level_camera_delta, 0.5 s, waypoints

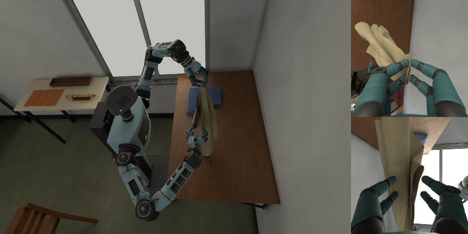R -2 977 590, 16 34 92, -98 0 17, 48, tips 19 -32 131, 19 32 131, -19 32 131, -19 -32 131. L 49 736 725, 54 79 -29, 83 -56 1, 0, tips 18 9 129, 19 -7 128, -19 -10 130, -19 5 129. Base. Camera 1326, -11 81 58, 99 13 0

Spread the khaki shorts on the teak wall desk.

R482506524500509500515t500492500i500508500m500508500r500492500 L500499500500500500500t500482490i500528482m500532479r500475482 B500500500
